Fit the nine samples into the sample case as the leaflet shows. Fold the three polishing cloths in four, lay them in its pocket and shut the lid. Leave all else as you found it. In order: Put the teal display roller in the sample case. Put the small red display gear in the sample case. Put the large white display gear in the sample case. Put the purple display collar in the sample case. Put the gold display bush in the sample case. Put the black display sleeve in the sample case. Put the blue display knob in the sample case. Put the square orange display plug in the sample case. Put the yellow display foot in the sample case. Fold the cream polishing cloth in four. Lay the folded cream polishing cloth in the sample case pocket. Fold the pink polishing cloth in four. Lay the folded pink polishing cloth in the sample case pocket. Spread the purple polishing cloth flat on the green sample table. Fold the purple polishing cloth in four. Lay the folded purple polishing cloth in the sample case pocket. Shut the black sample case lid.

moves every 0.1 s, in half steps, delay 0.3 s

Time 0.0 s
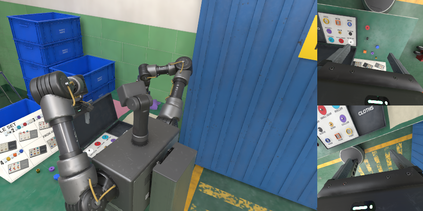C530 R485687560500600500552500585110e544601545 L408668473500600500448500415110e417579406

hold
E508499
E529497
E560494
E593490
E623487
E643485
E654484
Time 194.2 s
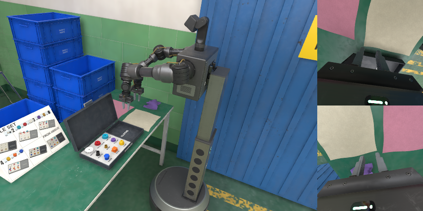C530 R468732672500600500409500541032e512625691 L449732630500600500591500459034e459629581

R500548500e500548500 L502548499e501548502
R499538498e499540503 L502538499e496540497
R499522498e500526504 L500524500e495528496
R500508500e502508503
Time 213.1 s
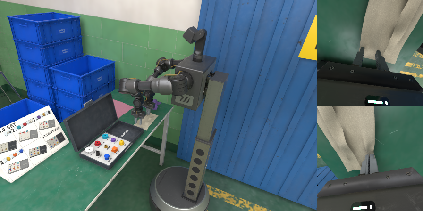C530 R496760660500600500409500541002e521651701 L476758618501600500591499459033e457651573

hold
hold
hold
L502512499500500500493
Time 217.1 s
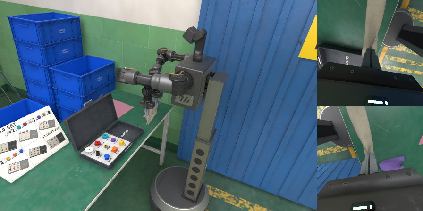C530 R509729654500600500409500541002e520631707 L493730611501600500591500459003e453632574

hold
hold
hold
R490512506 L488514507
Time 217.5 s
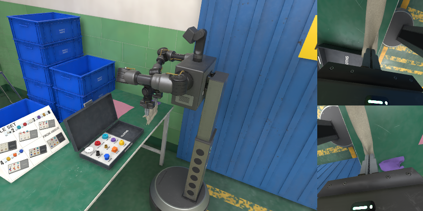C530 R509729654500600500409500541002e520631707 L493730610500600500591500459003e453632574

R476526511 L475526512
R469536515 L466534517
R469536517 L464534518
R470536517500500500500 L467534518
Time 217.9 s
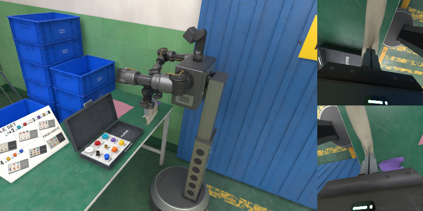C530 R507731655500600500409500541002e521632707 L491732612500600500591500459003e453634574

R472536516 L466534517
R471534514 L469534517
R469534515 L466534517
R469534515 L467534518
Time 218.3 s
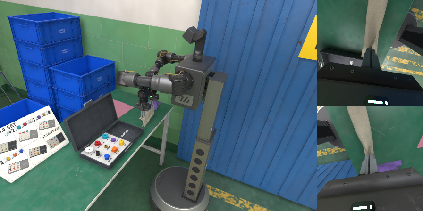C530 R501739658500600500409500541002e521637706 L484739615501600500591499459003e453638573

R469534515 L466534517
R471534514 L468534516
R472534516 L466532517
R469534515 L467534518501502502500
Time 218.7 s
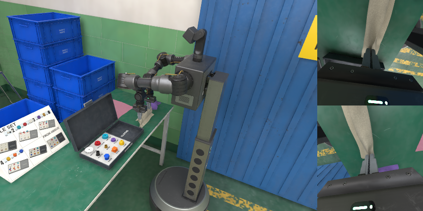C530 R495746661500600500409500541002e521642705 L477746619501600500591499459003e454643573

R469536515 L467534518
R470536517502500499500 L466534517
R472534516e490516478 L468532516
R475522512e489508481 L473522513
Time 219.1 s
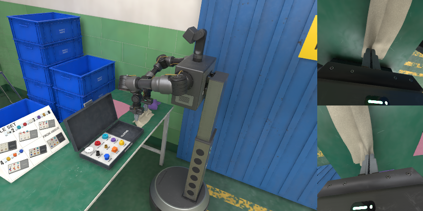C530 R489753664500600500409500541002e520646702 L470753622500600500591500458003e457647575

R477512508 L480512509
R483506507 L483508507
R486508508 L486508508
R491510505 L491510505
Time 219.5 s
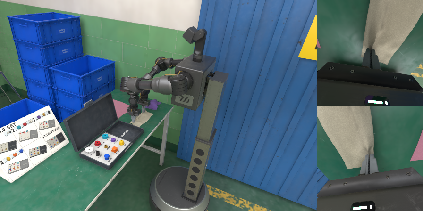C530 R483758667501600500409501541002e518649698 L464758625500600500591500458003e459650577

R497512502 L497510502
hold
L500506500
hold
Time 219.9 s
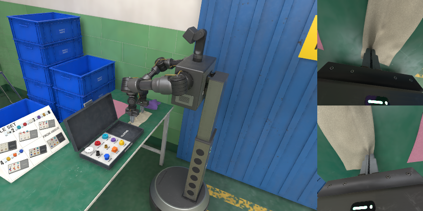C530 R481760668501600500409501541002e518650697 L462759626500600500591500458003e460651579

hold
R498504501500500500510 L497506499500500500505
R497504502 L496506500500500500509
L494506501
R497502502500500500506 L495506503500500500509
R495502503 L497506502
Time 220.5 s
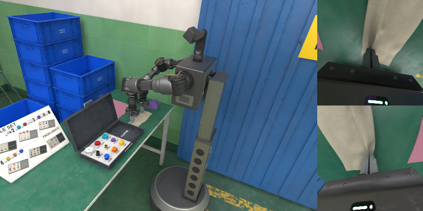C530 R481760668500600500409500541006e518650696 L462759626500600500591500458003e460651579

R495502503500500500506 L497506502500500500506
R495502503
R495502503500500500506 L497506502500500500506
L494506501
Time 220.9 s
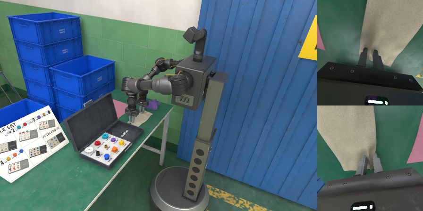C530 R480760668500600500409500541023e517650696 L461759627500600500591500458022e460651579

R497502502500500500505 L494506501500500500507
R495502503
R495502503 L497506502
hold
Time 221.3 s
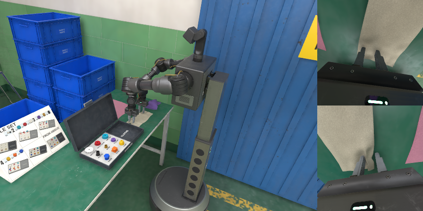C530 R480760669500600500409500541034e517650696 L461759627500600500591500458034e460651579

R498500501 L497504499
R498488501 L499490498
R498470501 L497472499
R497440499 L498440501
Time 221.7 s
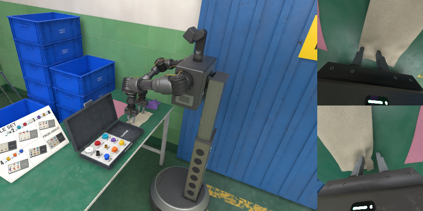C530 R479760669500600500409500541035e517650696 L460759627500600500591500458035e461651580

R502420499 L502422499
R502440499 L502440499
hold
hold
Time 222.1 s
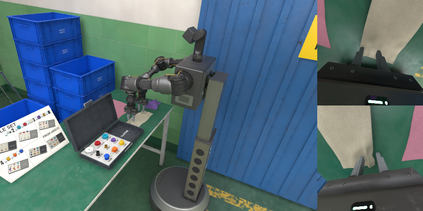C530 R479752669500600500409500541035e517643699 L460752627500600500591500458036e457644578

R497502499
hold
hold
hold
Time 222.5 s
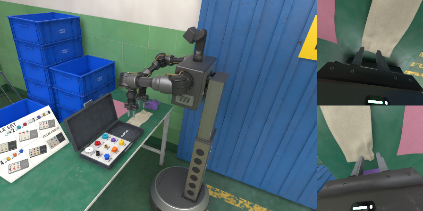C530 R479746669500600500409500541035e518641700 L460746627500600500591500458036e456642577

R502498499
hold
hold
hold
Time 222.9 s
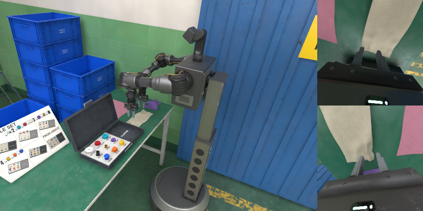C530 R479746669500600500409500541035e517641700 L460746627500600500591500458036e456642577

hold
R507498512500488500504e501488506 L507498505500486500500
R514494524500476500508 L512498509500472500500
R516492532500470500500 L514498513500464500500
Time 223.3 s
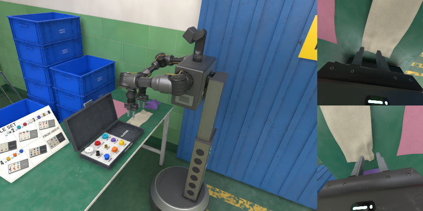C530 R479746669500600500409500541035e517641700 L460747627500600500591500458036e456642577

R517492534498470501507 L514500513500464500503
R517494534500470500500 L514500513500464500500
R517494534500470500504 L515500510500464500503
R515492531500470500500 L515498510500464500500
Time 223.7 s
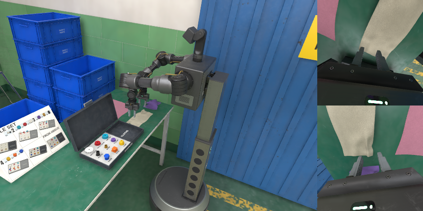C530 R482745674500600500403500524046e520638704 L462746629500600500598500479037e457644578

R516492532500470500504 L515498510502464499500
R516492532500470500500 L513500511500464500500
R516494532500470500500 L513500511500464500500
R513492532500470500500e523498524 L516500512500464500503
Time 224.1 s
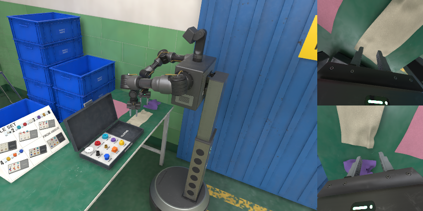C530 R485743681500600500400500503054e523635709 L465746632500600500600500504040e459646579

R514492529500470500505e526506527 L516500512500464500500
R513492527500472500500e522502522 L515504515500466500500
R512492525500472500500 L516508516500464500500
R510488526500472500500 L518510515500464500500
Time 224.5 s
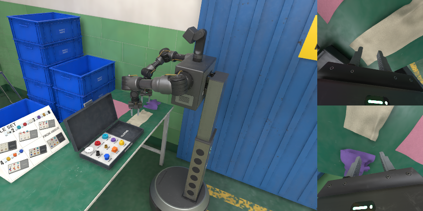C530 R488742688500600500402500482059e527634714 L468746634500600500596500529043e460648581

R510490526500472500504e516492516 L519510517500464500500
R510490526500472500500e519494517 L519510517500464500500
R510490526500472500500 L517510518500464500500
R510490526500472500500e518492515 L517510518501464502500
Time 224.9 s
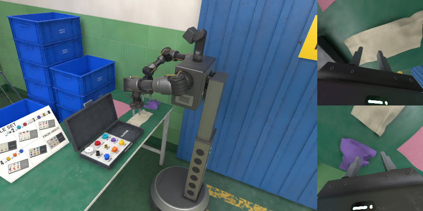C530 R490740692500600500406500465063e530632717 L471748637500600500587500549043e462651583

R511492524500474500503e524502519 L518510515501464502500
R510492522500476500500 L519510517500464500500
R508492518500480500500 L517510518500464500500
R504496511500488500500 L517510518500466500500
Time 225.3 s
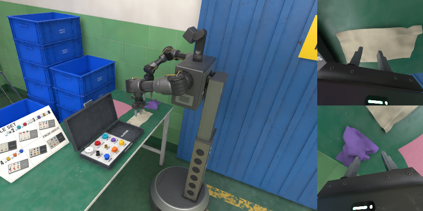C530 R492738698500600500416500445066e535631721 L475750641500600500570500572043e467655586

L516512516500468500500
L512524509500478500500
L504534503
L500532500
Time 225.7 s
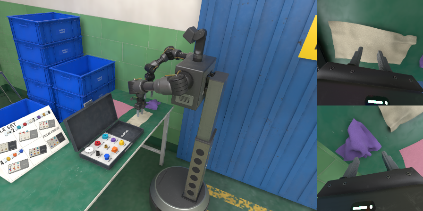C530 R493737701500600499422500438066e537630722 L478752644500600500550500587043e471658590

L500522500
L500516500
L500516500
hold
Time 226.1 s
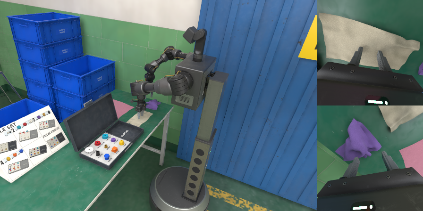C530 R493737701500600500422500438066e537630722 L479758645500600500546500589043e475662591

L500506500500500500497
R500500500
hold
hold
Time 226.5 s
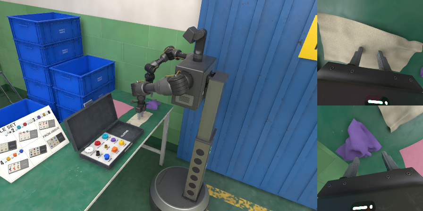C530 R493737701500600500422500438066e537630722 L479759645500600500546500589040e476663591

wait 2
L501506497500500500503
hold
R497500502
L499506498500500500497
hold
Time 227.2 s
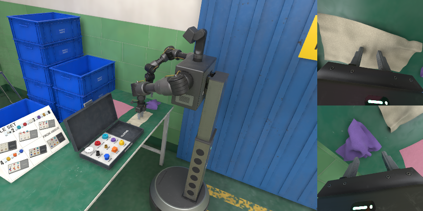C530 R493737701500600500422500438066e537630722 L479759645500600500546500589042e475663591

hold
hold
hold
L502506499500500500494
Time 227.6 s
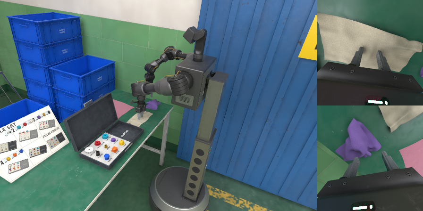C530 R493737701500600500422500438066e536630722 L479759645500600500546500589040e475663591

hold
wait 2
L501506497500500500494
hold
hold
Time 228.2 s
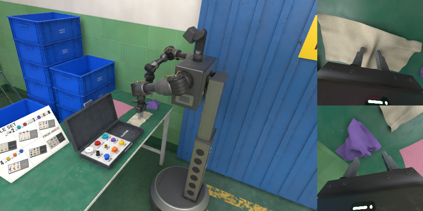C530 R493737701500600500422500438066e536630722 L479759645500600500546500589034e475663591

hold
L499506498500500500493
hold
hold
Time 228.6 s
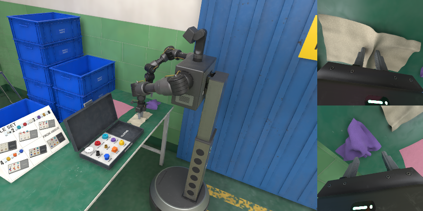C530 R493737701500600500422500438066e536630722 L479759645499600500546500589028e475663591

hold
L502506499499500498495
hold
hold
hold
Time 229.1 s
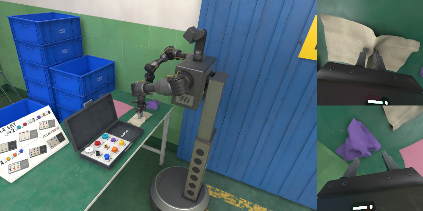C530 R493737701500600500422500438066e536630722 L479759645499600500546500589017e475663591

R500502500 L500506500500502500493
hold
hold
R498500501
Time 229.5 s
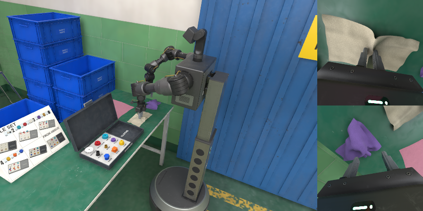C530 R493737701500600500422500438066e536630722 L479759645500600500546500589011e475663591

L501506497500500500496
hold
L499506498500500500503
hold
L501506497500500500495
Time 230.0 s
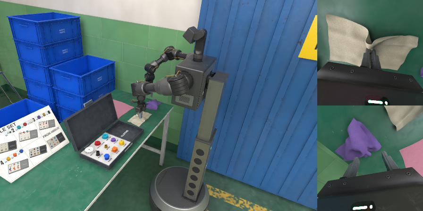C530 R493737701500600500422500438066e536630722 L479759645500600500547500588004e475663591

hold
hold
hold
hold
hold
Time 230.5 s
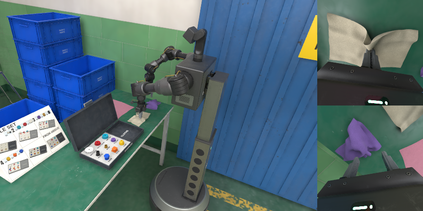C530 R493737701500600500422500438066e536630722 L479759645500600500547500589002e475663591

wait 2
L499490498
L499474498
L500460500
L500458500
L500456500
L502458499e484470500
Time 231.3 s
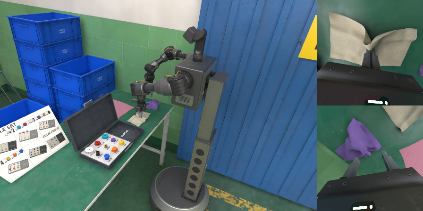C530 R493738701500600500422500438066e536630722 L479756645500600500547500589002e473661590

L501454497e479460500
L501450493e477454499
L499448489e476448497
L499448489e477446497
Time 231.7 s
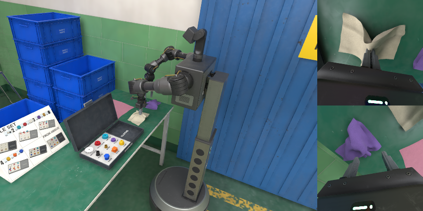C530 R493737701500600500422500438066e536630722 L479748645500600501547500588002e469654590

L499448489e480444497
L500450491e483444498
L500450491e485442497
L500448491e486442496
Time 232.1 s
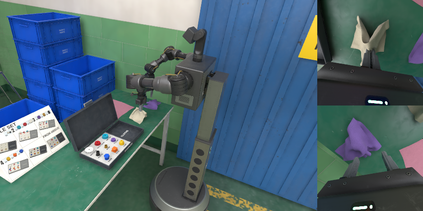C530 R493737701500600500422500438066e536630722 L479737643500600501547500588002e465644589

L500448491e488448495
L501448490e490446494
L500448488e491442496
L499450489
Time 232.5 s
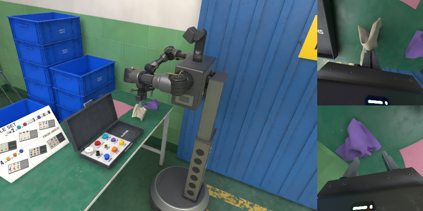C530 R493737701500600500422500438066e536630722 L479727641500600500547500588002e462632588

L499468494
hold
hold
hold
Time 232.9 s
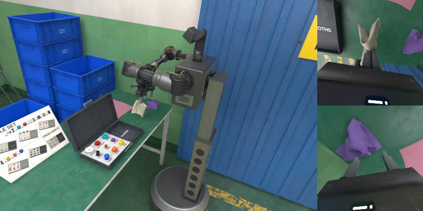C530 R493737701500600500422500438066e536630722 L479717639500600500547500588002e460623586

hold
hold
hold
hold
